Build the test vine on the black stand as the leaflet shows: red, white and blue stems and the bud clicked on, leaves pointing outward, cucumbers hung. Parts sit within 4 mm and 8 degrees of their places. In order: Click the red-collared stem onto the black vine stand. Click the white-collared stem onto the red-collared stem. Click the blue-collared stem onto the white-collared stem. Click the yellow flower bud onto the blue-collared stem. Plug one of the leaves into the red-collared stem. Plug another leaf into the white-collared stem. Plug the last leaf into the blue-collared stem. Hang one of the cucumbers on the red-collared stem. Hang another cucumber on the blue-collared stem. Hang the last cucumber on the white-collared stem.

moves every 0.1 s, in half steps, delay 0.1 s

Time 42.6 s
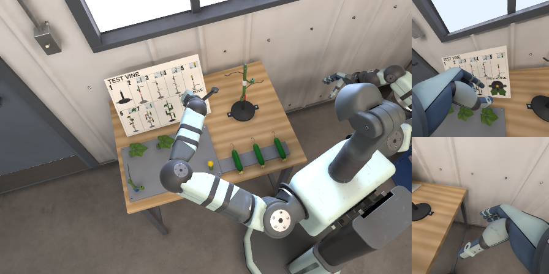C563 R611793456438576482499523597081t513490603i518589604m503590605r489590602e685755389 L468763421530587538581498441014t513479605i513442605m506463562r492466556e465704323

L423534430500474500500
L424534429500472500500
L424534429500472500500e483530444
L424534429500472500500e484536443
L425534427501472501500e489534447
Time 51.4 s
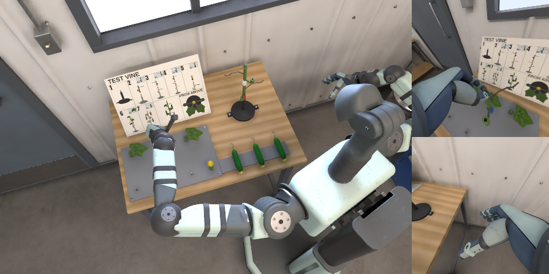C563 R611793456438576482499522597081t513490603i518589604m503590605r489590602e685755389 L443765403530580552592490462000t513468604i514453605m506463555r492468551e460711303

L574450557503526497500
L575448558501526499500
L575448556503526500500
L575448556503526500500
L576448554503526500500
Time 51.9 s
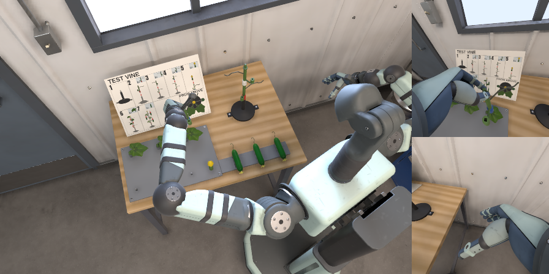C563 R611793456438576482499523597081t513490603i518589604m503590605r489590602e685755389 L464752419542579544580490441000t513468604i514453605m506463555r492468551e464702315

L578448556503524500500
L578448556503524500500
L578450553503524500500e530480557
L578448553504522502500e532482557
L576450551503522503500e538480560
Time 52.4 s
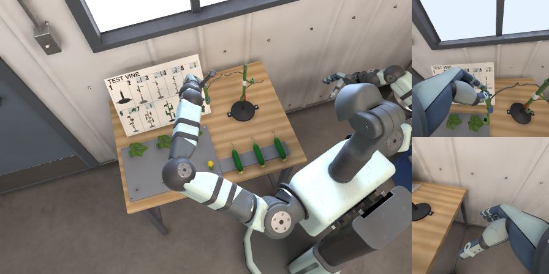C563 R611793456438576482499523597081t513490603i518589604m503590605r489590602e685756389 L486737436551578535564492423000t513468604i514453605m506463555r492468551e472696330

L579448552503522503500
L579450552503522503500
L578450553504522504500
L576452551503520506500
L574456549501520504500
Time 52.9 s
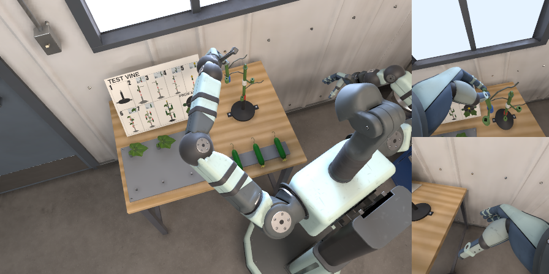C563 R611793456438576482499523597081t513490603i518589604m503590605r489590602e685755389 L505725449554580526549496413000t513468604i514453605m506463555r492468551e486689346

L567462541501518504500
L553472532501516504500
L540480525503512503500
L522488515501508501500
L511496506
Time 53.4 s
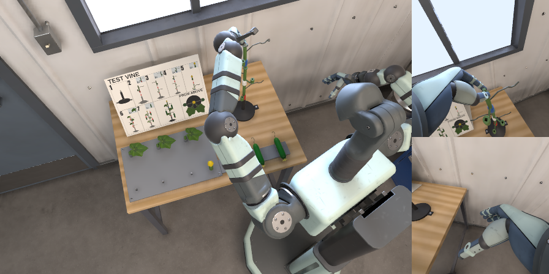C563 R611793456438576482499523597081t513490603i518589604m503590605r489590602e685755389 L520718459554582519536498407000t513468604i514453605m506463555r492468551e499688356

L503498500500502500500
hold
hold
L502500496
hold
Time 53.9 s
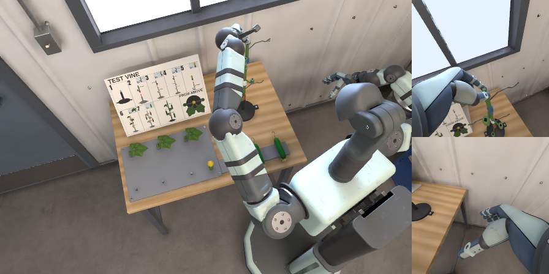C563 R611793456438576482499523597081t513490603i518589604m503590605r489590602e685755389 L521718460555582518535498406000t513468604i514453605m506463555r492468551e500688357

hold
hold
hold
hold
L496498493
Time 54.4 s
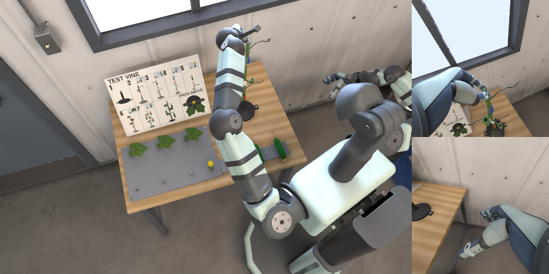C563 R611793456438576482499523597081t513490603i518589604m503590605r489590602e685755389 L521718460555582518535498406000t513468604i514453605m506463555r492468551e500688357

hold
hold
hold
L499500496499500501500
L497500497
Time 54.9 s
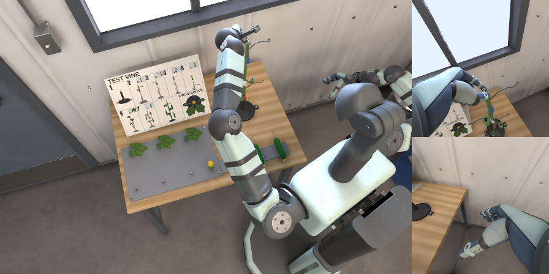C563 R611793456438576482499523597081t513490603i518589604m503590605r489590602e685755389 L521718459555582518535498406000t513468604i514453605m506463555r492468551e500688356

L494500497497498503500
L494500497
hold
hold
hold
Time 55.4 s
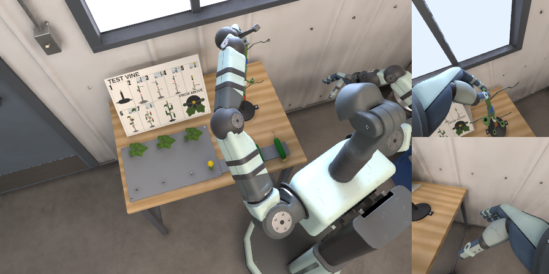C563 R611793456438576482499523597081t513490603i518589604m503590605r489590602e685755389 L520718459553583517536496407000t513468604i514453605m506463555r492468551e501688357

hold
hold
hold
hold
L500500497
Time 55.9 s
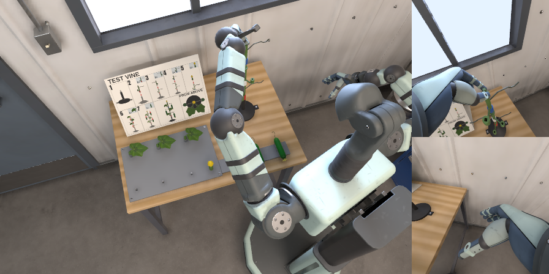C563 R611793456438576482499523597081t513490603i518589604m503590605r489590602e685755389 L520718459553583517536496407000t513468604i514453605m506463555r492468551e501688357

L501500499
L500498500499500501500
L500498500
hold
L502502496
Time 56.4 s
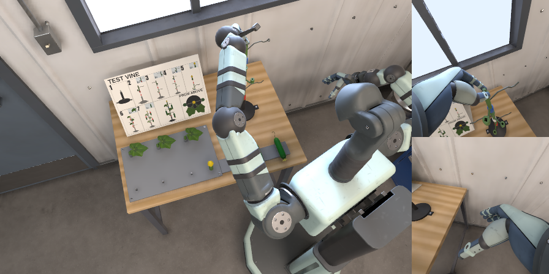C563 R611793456438576482499523597081t513490603i518589604m503590605r489590602e685755389 L520718460553583517536496407000t513468604i514453605m506463555r492468551e503688358

L500504494
L499506496
L499506496
L500508497
L500506497
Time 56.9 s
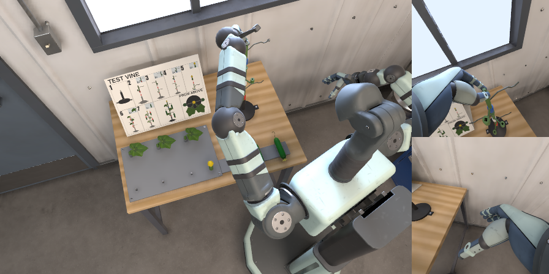C563 R611793456438576482499523597081t513490603i518589604m503590605r489590602e685755389 L520720460553583517536496407000t513468604i514453605m506463555r492468551e502689358

L499504496
hold
hold
hold
L499502496
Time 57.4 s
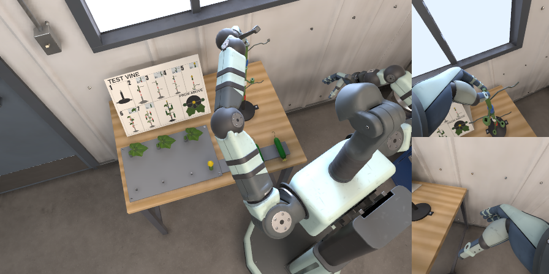C563 R611793456438576482499523597081t513490603i518589604m503590605r489590602e685755389 L520721460553583517536496407000t513468604i514453605m506463555r492468551e502689358

L499508496
L499512496
L502514496
L502518496
L502518496
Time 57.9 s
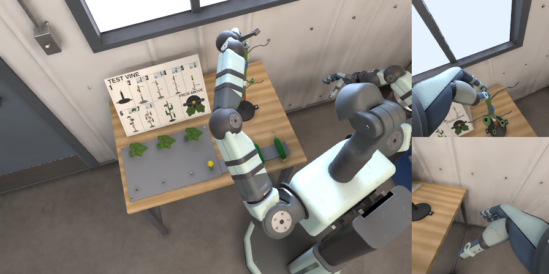C563 R611793456438576482499523597081t513490603i518589604m503590605r489590602e685755389 L520724460553583517536496407000t513468604i514453605m506463555r492468551e500690358

L499516496
L499520496
L500526497i501506498r500501501
L499532499t501491497
L499536499
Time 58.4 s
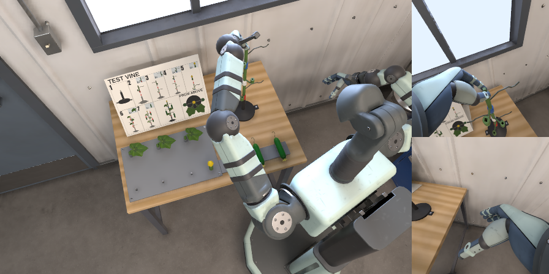C563 R611793455438576482499522597081t513490603i518589604m503590605r489590602e685755389 L520726460553583519536498407000t514469605i515454605m506463555r492469552e498691357

L501538499r500501501
L501538499
L501536499
L501532499
L501524499
L501514499
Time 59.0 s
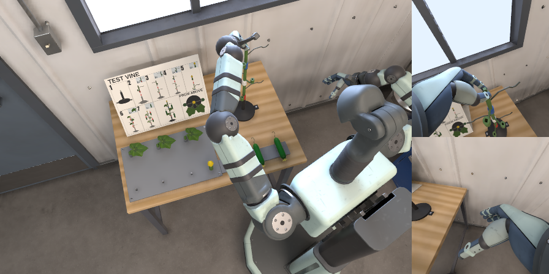C563 R611793455438576482499522597081t513490603i518589604m503590605r489590602e685755390 L520726460553583519536498407000t514470605i515455604m506463555r492470553e498691357

L503504497
L502498496r500501501
L502494496i500503499
L500494497i500504498
Lr500501501
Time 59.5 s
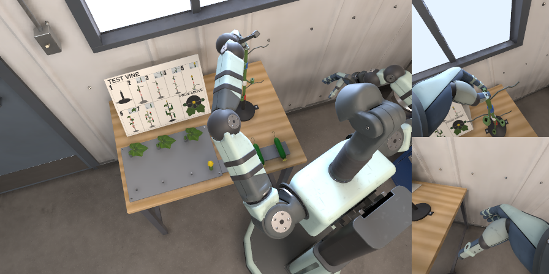C563 R611793456438576482499523597081t513490603i518589604m503590605r489590602e685755389 L520725460553583516536496407000t513469604i515453605m506463555r492471554e500690358

Lt502491497i501505498
Lr500501501
Lt502494498i501504499
Lt501498500i500501500
Lt500501500i499500500r500499499
Li499499500
hold
Lt500500499i500498500
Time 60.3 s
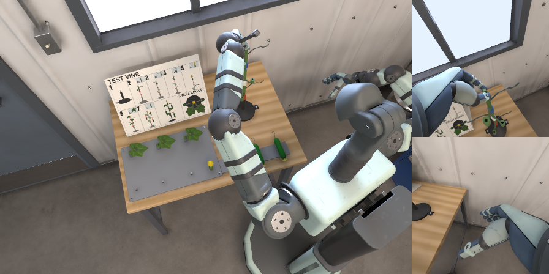C563 R611793456438576482499523597081t513490603i518589604m503590605r489590602e685755389 L520725460553583517536496407001t512471605i514452605m506463555r492471554e500690358

Lt500502500i500496500
Lt500508500i499492500m500500502r500499501
Lt500511500i499489501r500497501
Lt500510500i499490501m500502504r500497501
Lm500500505r500497501
Lm499500505
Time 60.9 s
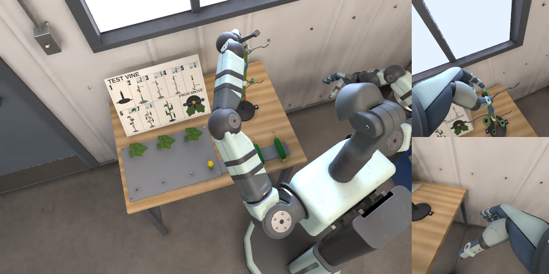C563 R611793456438576482499523597081t513490603i518589604m503590605r489590602e685755389 L520725460553583517536496407017t512482605i513439606m506464558r492468555e500690358

hold
hold
hold
L497496494
L493490493
L488486490
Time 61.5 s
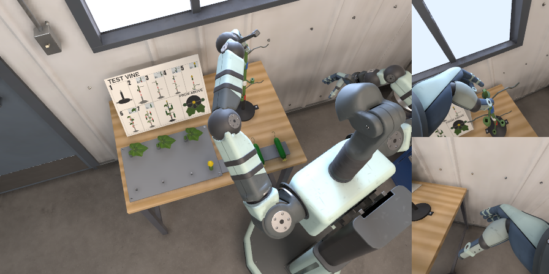C563 R611793456438576482499523597081t513490603i518589604m503590605r489590602e685755389 L520724460553583516536496407020t512484605i513438606m505464562r492467556e500690357

L481488485501502499500
L471502475
L466520464500502497500e451514475
L460542452502504496500
L456560445
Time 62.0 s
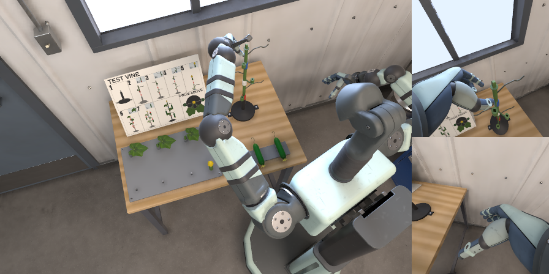C563 R611793456438576482499523597081t513490603i518589604m503590605r489590602e685755389 L512728453555582516534496406020t512484605i513438606m505464562r492467556e489692351

L456570439502504496500
L459574437502504496500
L458576435502502496500
L458576435502502496500
L456576434500500494500
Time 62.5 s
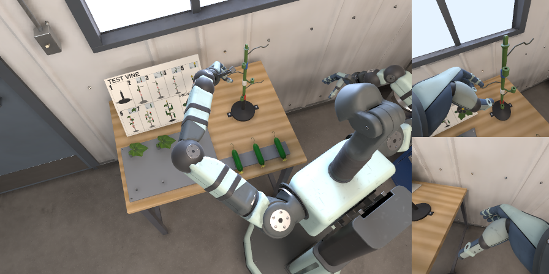C563 R611793456438576482499523597081t513490603i518589604m503590605r489590602e685755389 L501747437558580516531496405020t512484605i513438606m505464562r492467556e471701336

L456574434
L459574434500498497500
L461574433500498497500
L461576433500496497500
L459574431500494497500
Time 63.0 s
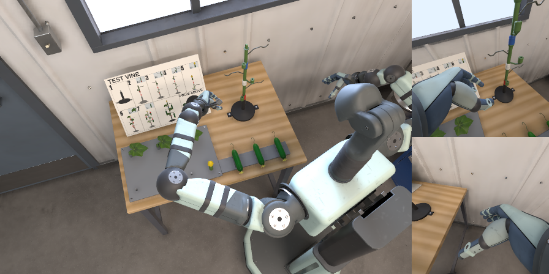C563 R611793456438576482499523597081t513490603i518589604m503590605r489590602e685756389 L491767421560578517533495406020t512484605i513438606m505464562r492467556e462712320

L461576430500494497500e478552436
L464574430501494499500e483548436
L465576428501492499500e489544436
L468574431501490499500
L469576430501490499500
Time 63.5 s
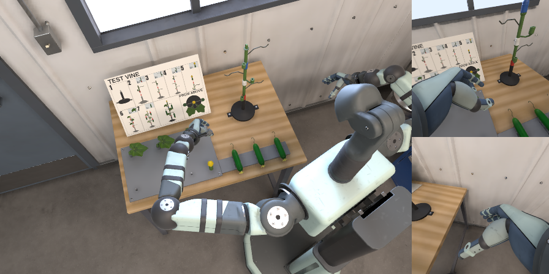C563 R611793456438576482499523597081t513490603i518589604m503590605r489590602e685755389 L481788403560577522540495408020t512484605i513438606m505464562r492467556e458724303

L471576431503490500500
L473578431503488500500
L478582433503486500500
L483582439504486502500
L489580447504488502500
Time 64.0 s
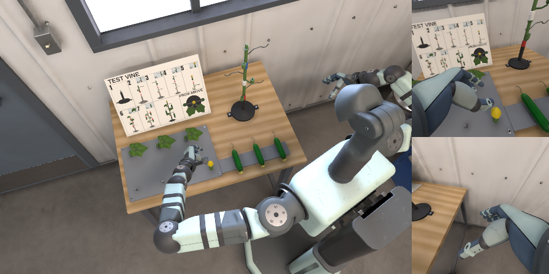C563 R611793456438576482499522597081t513490603i518589604m503590605r489590602e685755389 L474809386557577530550498413020t512484605i513438606m505464562r492467556e459733290

L497570462504490502500
L505558476503492503500
L509538489501494501500
L507520496
L504508499
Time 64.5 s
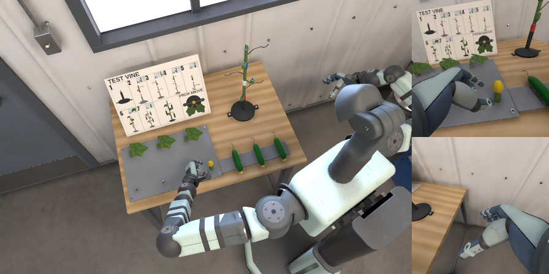C563 R611793456438576482499523597081t513490603i518589604m503590605r489590602e685755389 L475822380554577535555500417020t512484605i513438606m505464562r492467556e459738290

hold
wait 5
L501498501
hold
hold
hold
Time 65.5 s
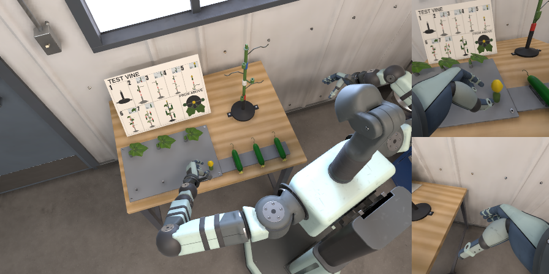C563 R611793456438576482499523597081t513490603i518589604m503590605r489590602e685755389 L475822381554577535555500417020t512484605i513438606m505464562r492467556e459739291

L504506502
L510512504
L517522509501500501500
L522530512
L522530512
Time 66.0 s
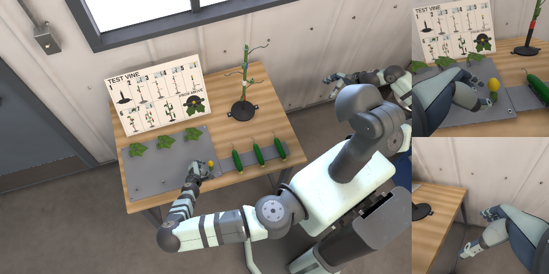C563 R611793456438576482499523597081t513490603i518589604m503590605r489590602e685755389 L479828383553577535555500416020t512484605i513438606m505464562r492467556e459741296

L518524510
L513516507
L508510503
L504504502
hold
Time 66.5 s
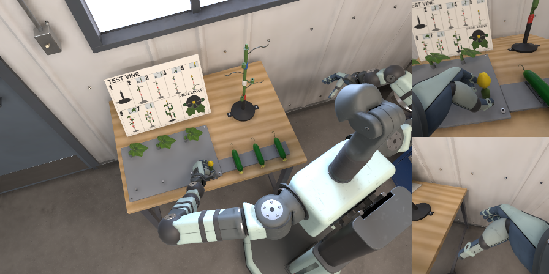C563 R611793456438576482499522597081t513490603i518589604m503590605r489590602e685755389 L481831385553577536555501416020t512484605i513438606m505464562r492467556e459744300

hold
Lt501497500i500504500
Lt501494500i500507500
Lt500494500i500507500
Lt500495500i500508500
Lt500495500i500507500
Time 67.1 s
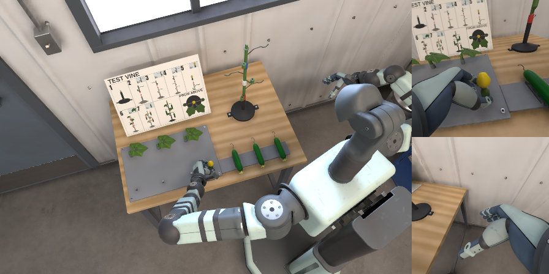C563 R611793456438576482499523597081t513490603i518589604m503590605r489590602e685755389 L481831385553577536555501417009t513477605i513446606m505464562r492467556e459744300

Lt500496500i501508500
Lt500499500i500505499
Lt500495498i501508497m500500499r499499499
Lt501490497i502511496m501500497r500500497
Lt501489497i502511496
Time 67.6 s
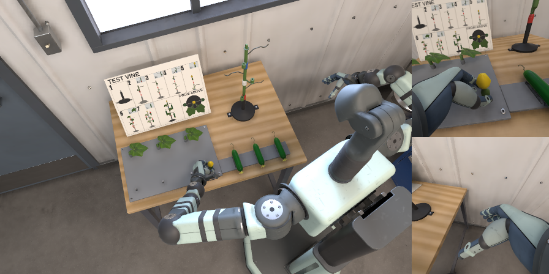C563 R611793456438576482499523597081t513490603i518589604m503590605r489590602e685755389 L481831385553577536555501417007t513476604i514450606m505464560r492466554e459744300

Lm500500497r500500497
Lm500500497
Lr500500498
Lm500500497r500500498
hold
Lm500500497r500500498
hold
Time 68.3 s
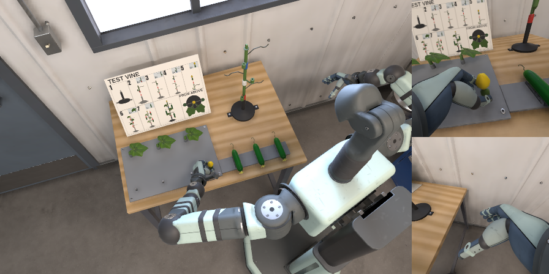C563 R611793456438576482499523597081t513490603i518589604m503590605r489590602e685755389 L481831385553577536555501417007t513476604i514450606m506464554r492466549e459744300

Lr500501501
hold
hold
Lr500501501
hold
Lr500501501
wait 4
L500496497
L500490497
L500482497e500496486
L501472499
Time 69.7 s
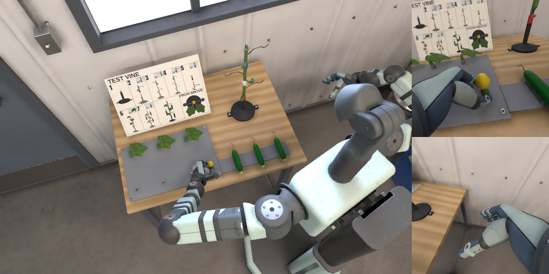C563 R611793456438576482499523597081t513490603i518589604m503590605r489590602e685755389 L481830385553577536555501417006t513476604i514450606m506464554r492468552e459744298

L503462503
L503450509
L505438520500502500500
L511428531500504497500
L514418544500506497500
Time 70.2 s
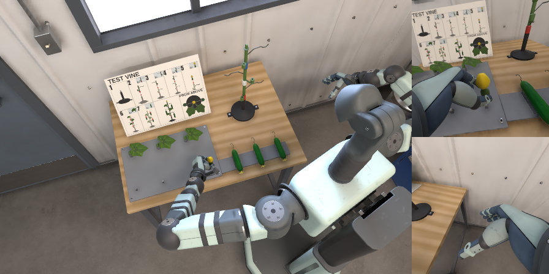C563 R611793456438576482499522597081t513490603i518589604m503590605r489590602e685755389 L482818388554577535555501416006t513476604i514450606m506464554r492468552e458737296

L517412553500508497500
L518410557500508497500
L518412557500508497500
L520412559500506497500
L521410560500506497500e502464545
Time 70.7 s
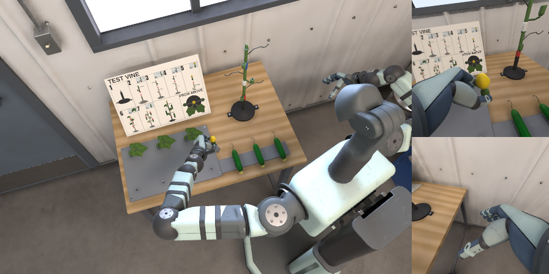C563 R611793456438576482499522597081t513490603i518589604m503590605r489590602e685755389 L486795402558575532549499413006t513476604i514450606m506464554r492468552e457727304

L523410559
L523412556500504500500
L524412557
L524412557503502500500
L527410557
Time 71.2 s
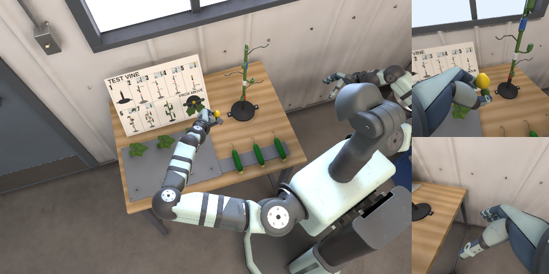C563 R611793456438576482499523597081t513490603i518589604m503590605r489590602e685755389 L492772418560574530546499411006t513476604i514450606m506464554r492468552e460715317

L527410554
L530410555
L530410555
L531412553500498503500e537456553
L534412553500496503500e542458553
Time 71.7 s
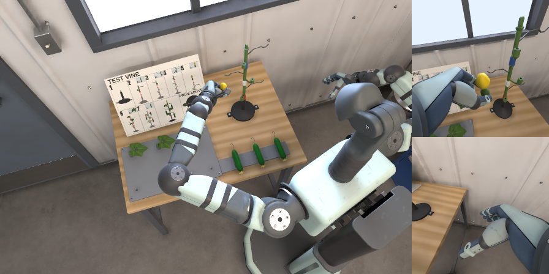C563 R611793456438576482499523597081t513490603i518589604m503590605r489590602e685755389 L500748434560574531546500411006t513476604i514450606m506464554r492468552e468703330

L538414552500494503500e550456555
L541414552498494504500
L541416552497494503500
L544420552497492503500
L544430549497492503500
